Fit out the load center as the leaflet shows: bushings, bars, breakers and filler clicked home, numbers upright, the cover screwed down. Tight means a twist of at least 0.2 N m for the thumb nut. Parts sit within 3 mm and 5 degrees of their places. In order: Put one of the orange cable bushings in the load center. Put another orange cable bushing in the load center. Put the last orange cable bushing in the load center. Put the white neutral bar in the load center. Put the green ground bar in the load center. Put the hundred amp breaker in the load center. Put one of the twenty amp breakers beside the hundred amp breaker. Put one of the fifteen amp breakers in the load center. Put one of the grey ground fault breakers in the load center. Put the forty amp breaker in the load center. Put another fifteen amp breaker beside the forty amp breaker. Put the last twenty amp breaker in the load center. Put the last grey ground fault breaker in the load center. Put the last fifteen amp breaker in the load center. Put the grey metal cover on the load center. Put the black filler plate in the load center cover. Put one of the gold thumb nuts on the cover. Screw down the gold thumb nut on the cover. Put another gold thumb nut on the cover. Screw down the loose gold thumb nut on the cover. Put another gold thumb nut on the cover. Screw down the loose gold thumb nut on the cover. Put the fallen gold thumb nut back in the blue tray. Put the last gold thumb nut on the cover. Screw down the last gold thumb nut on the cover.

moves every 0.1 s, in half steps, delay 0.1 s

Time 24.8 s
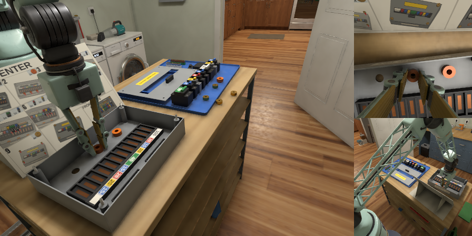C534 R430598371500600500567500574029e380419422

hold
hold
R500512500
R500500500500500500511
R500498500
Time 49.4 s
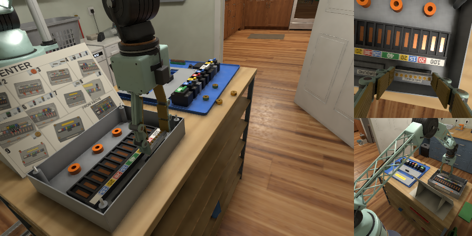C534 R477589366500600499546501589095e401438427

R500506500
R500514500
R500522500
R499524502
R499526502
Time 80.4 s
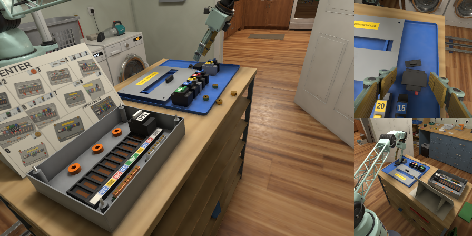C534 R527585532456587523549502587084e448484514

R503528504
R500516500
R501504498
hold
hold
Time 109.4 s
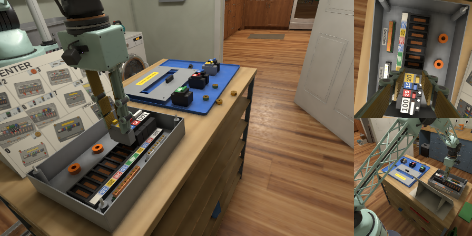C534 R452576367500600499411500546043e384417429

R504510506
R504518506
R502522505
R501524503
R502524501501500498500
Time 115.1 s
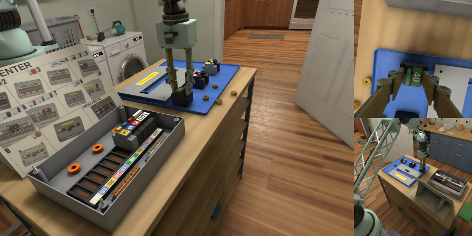C534 R498587438500600500412500547044e415424469

R500500500500500500490
R500500500500500500490
R500500500500500500490
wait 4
R500486500500504500500
R500470500500512500500
R497448496500530500500
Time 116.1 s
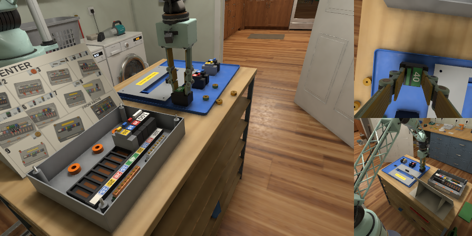C534 R498585438500600500413500549043e414424469

R495434491500548500500
R490428484502560501500
R485426475502564501500
R477436463502564501500
R471444453502564501500
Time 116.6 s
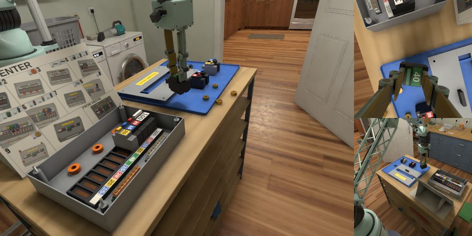C534 R495569434501600500444501583043e407415469

R466456445500566500500
R462466438499566502500
R460476435499564502500
R459484432499564502500
R459488432499564502500
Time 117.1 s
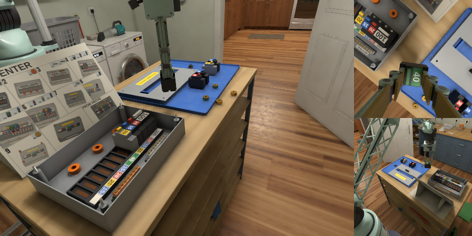C534 R486560419501600500500500600043e399408463

R459492432499566502500
R458494434499564502500
R456496433499564502500
R457494431499566502500
R459494432500566500500
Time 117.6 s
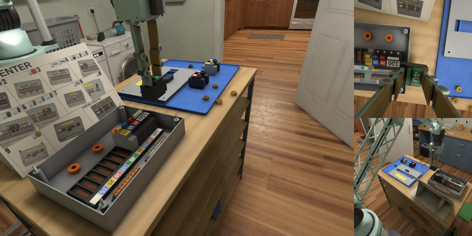C534 R475558402500600500555500583043e392407453

R459494432497564501500
R457494431497564501500
R457496431497566501500
R457496431500566500500
R459498432500564500500
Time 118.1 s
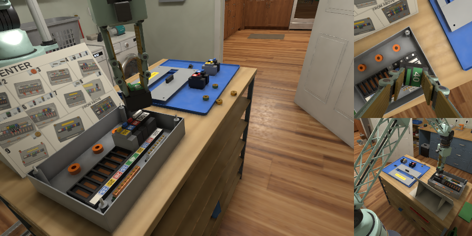C534 R464557384500600500593500538043e386407444

R459498432499564502500
R459502432497564501500
R458506434497566501500
R459516437497564501500
R466530445500560500500
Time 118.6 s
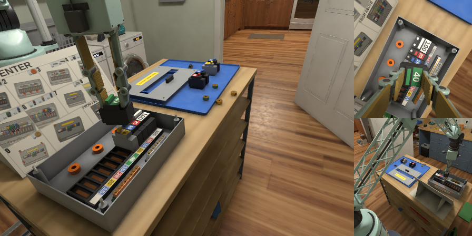C534 R453558367500600500598500480043e380409434

R477550463500544500500
R490562484497524501500
R499562497496510500500
R499552502
R499536502
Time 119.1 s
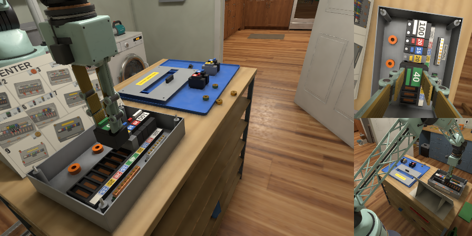C534 R449571360500600500589500454043e381416426

R500522500
R500510500
hold
hold
hold
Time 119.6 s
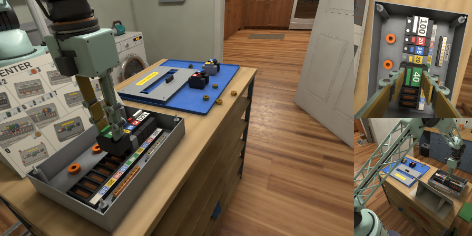C534 R449576360500600500589500454043e382418425

R501506503
R503512504
R503518504
R502520501
R500522500
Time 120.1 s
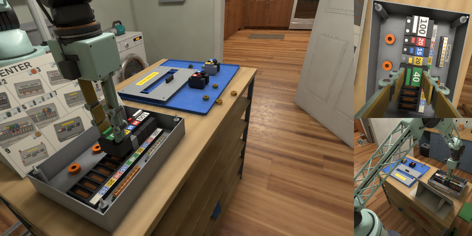C534 R449579361500600500589500454043e383419425

R500522500
R499522502
R499520502
R500522500500500500500
R500520500
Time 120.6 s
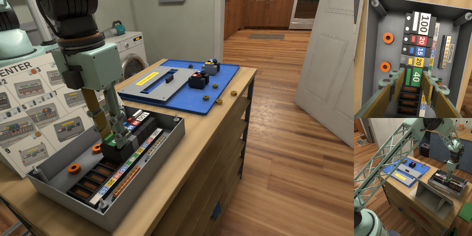C534 R449584361500600500589500454043e384422423

R500522500
hold
hold
R502510501
R502500501500500500511
R502498501
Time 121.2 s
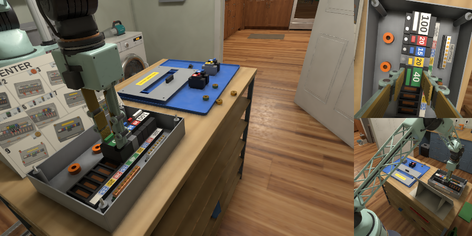C534 R449584361500600500589500454043e385423423

hold
hold
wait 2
R500484500
R501466503
R508442517
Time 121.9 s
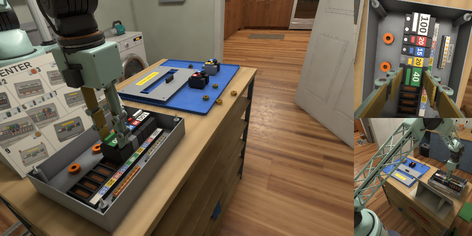C534 R449582361500600500589500454054e384422423

R518432533500500500506
R536442561
R547466584
R556488597
R558494598
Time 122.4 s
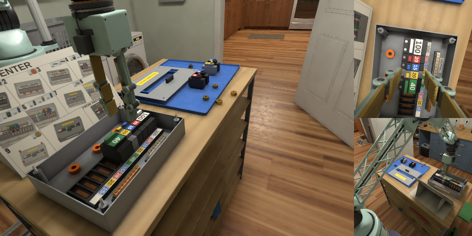C534 R457569375500600499589499454060e384413434

R558496598
R557498600
R557500600
R556500597
R556502597
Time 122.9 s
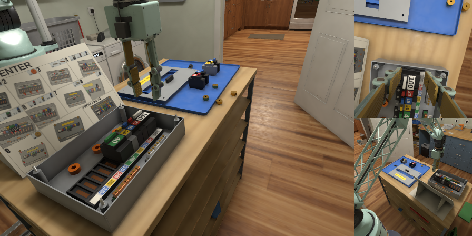C534 R472568400500600499589500454060e393410448

R556500597
R558500598
R558500598
R557500600
R556500599
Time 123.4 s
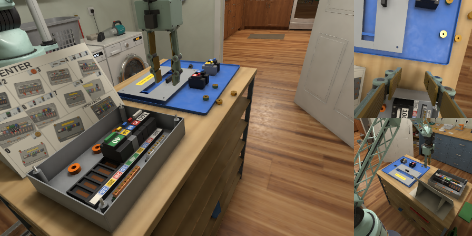C534 R487568425499600499589500454060e402411463

R556500597
R558500598
R558500598
R556502599
R556502597501502498500
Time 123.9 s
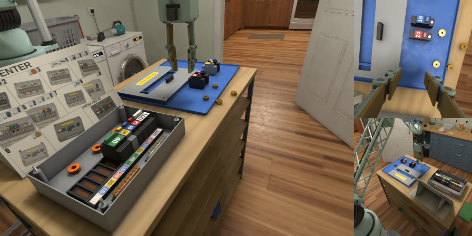C534 R502568450499600499589500454060e410414477

R556502597
R557504595
R554510592
R548518582
R540522570
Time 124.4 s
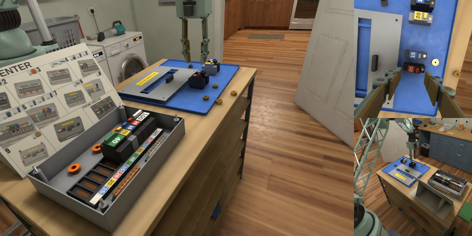C534 R516570474499600499588500453060e418420491

R528532548
R517538530
R508532512
R503524504
hold
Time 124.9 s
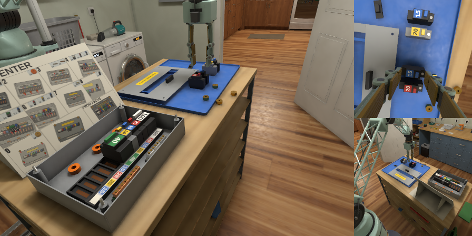C534 R522577483499600499588500453060e424428498

hold
hold
hold
R499514497
R499526497503498499500
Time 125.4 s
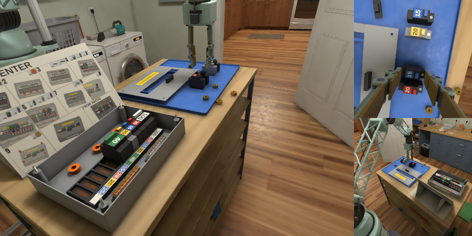C534 R522578483500600499588500453060e424428497

R499536497
R499534497
R500528500
R500522500
hold
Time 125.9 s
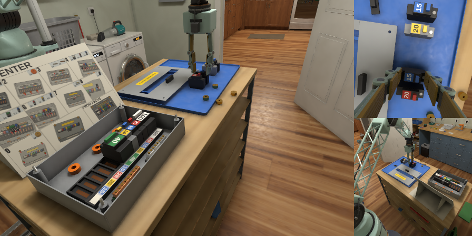C534 R522586483500600501589500454060e427432496

hold
hold
R500500500500500500460
R500500500500500500460
R500500500500500500460
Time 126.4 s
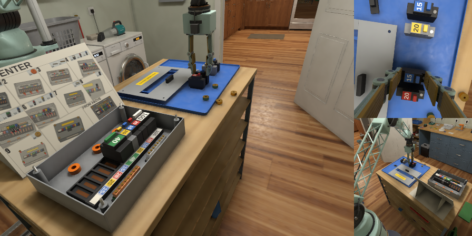C534 R521587483500600501589500454058e427432496

R500500500500500500460
R500500500500500500490
R500500500500500500490
R500500500500500500490
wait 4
R500482500
R500462500
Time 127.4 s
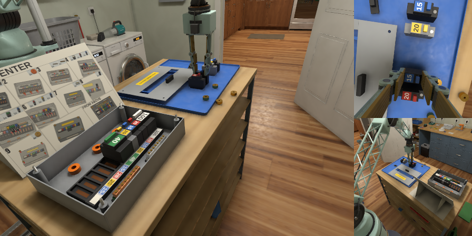C534 R521587483500600501589500454043e427432496

R500428500
R498408495499496502500
R487400476501478503500
R473410454501456503500
R457438427502440501500
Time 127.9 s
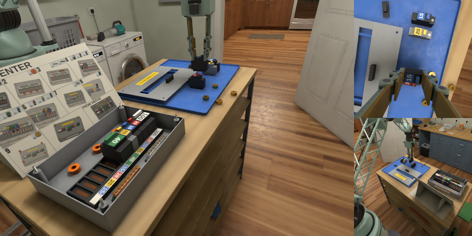C534 R520567480501600500593499463043e421422496

R447462409501434503500
R442482398501434503500
R443490396498434504500
R440494397499434502500
R442496398497434501500
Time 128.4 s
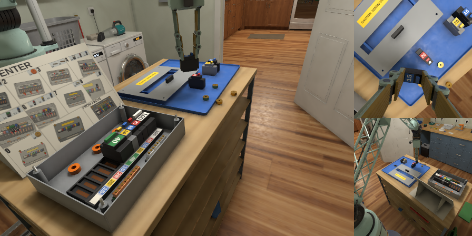C534 R506559456500600501598499521043e410412484

R440496397497434501500
R440496397496434503500
R440496397496434503500
R443494396497434501500
R440494397499434502500
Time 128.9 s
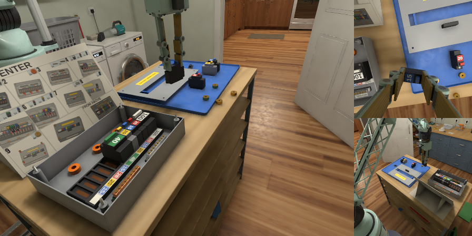C534 R490559430500600501569499572043e401408469

R440496397499434502500
R442496398497434501500
R442496398497434501500
R442494398497434501500
R442496398497434501500
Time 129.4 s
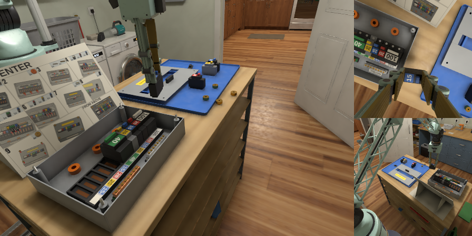C534 R475557404500600501516499599043e392406455

R440496397497434501500
R440496397497434501500
R442498398497434501500
R441496400497434501500
R442498398497434501500
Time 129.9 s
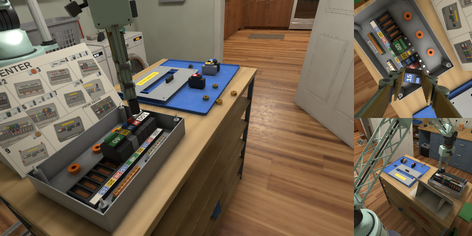C534 R460557378500600501458499591043e384407440

R442502398497434501500
R443514400497436501500
R448528407496440500500
R463552437496454500500
R484568468496470500500
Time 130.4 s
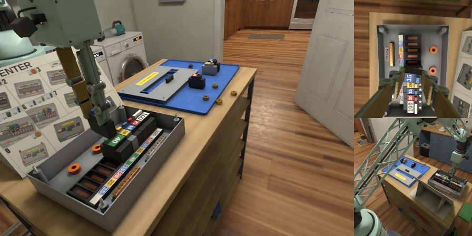C534 R445560353500600501416499554043e376412426

R495570491496486500500
R500558500
R501540503
R501528503
R501514503
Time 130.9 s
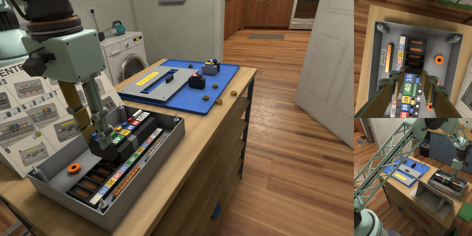C534 R444575351500600499411500545043e379420420

hold
hold
hold
R502504501
R503512504503500499500
R503520504
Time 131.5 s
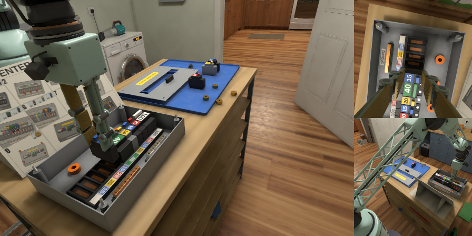C534 R444576351500600499411500546043e379421420

R501522503
R499522502
R499524502
R500524500
R500522500
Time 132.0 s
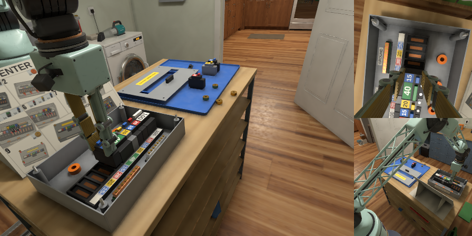C534 R444582351500600500411500546043e381424418

R500518500
R500522500
hold
hold
R500510500
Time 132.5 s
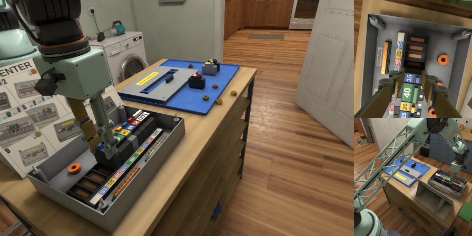C534 R444584352500600500411500546043e382425418

R500500500500500500511
R500498500
hold
hold
hold
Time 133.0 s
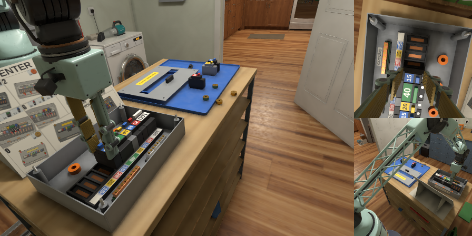C534 R444584351500600500411500546054e381425418

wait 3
R500482500
R501462503
R511438518
R523432540500500500506
R540446570
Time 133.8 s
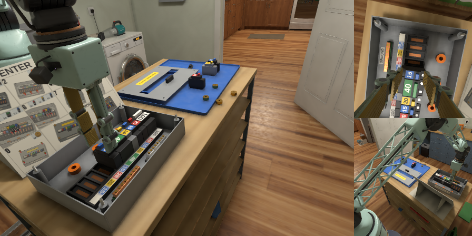C534 R445577353500600500411500546054e380420421

R552468593
R562490604
R563496607
R559498605
R560500603
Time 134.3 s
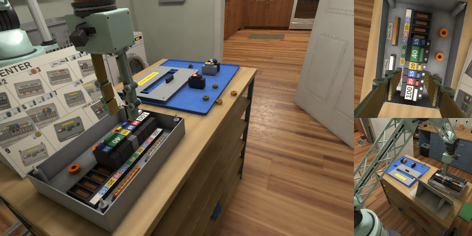C534 R458569375500600499411501546060e386412436

R562500604
R561500606503502499500
R559500605
R560500603
R560500603
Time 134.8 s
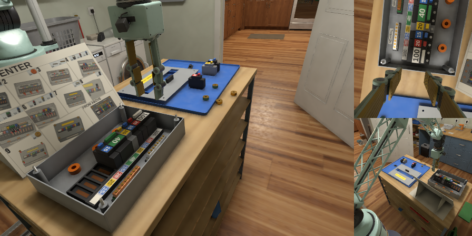C534 R474569402500600498412500547060e395411451

R562500604
R559500605
R560500603
R560500603
R562500604
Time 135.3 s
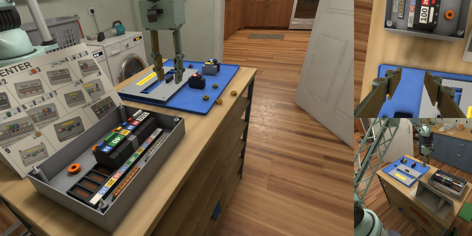C534 R489569428500600499412500547060e404412466

R562500604
R559502605
R558504602
R557508600
R555514590
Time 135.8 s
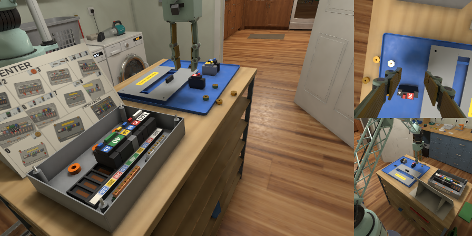C534 R505569455499600499412500547060e413416481

R545522578
R534532555
R521538536
R510536516
R502528505
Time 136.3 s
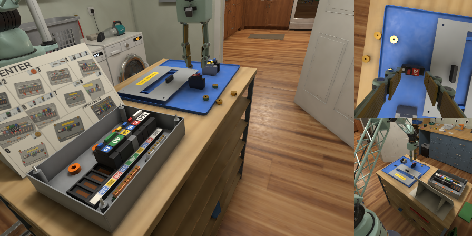C534 R516575472499600499412500547060e420424491

R498512499
hold
R501500498
hold
R500502500
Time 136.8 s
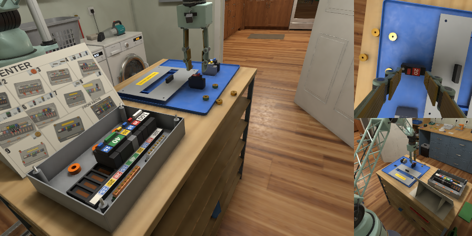C534 R516578473500600500411500546060e421425491

R502512501
R502524501502502501500
R502534501
R500534500
R500526500
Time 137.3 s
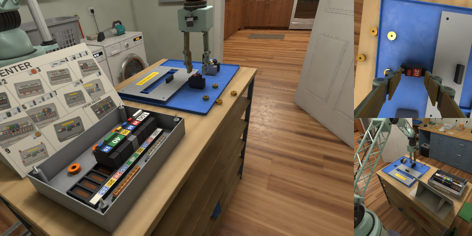C534 R516583473500600500412499547060e423428490

R500518500
hold
hold
hold
R500500500500500500460
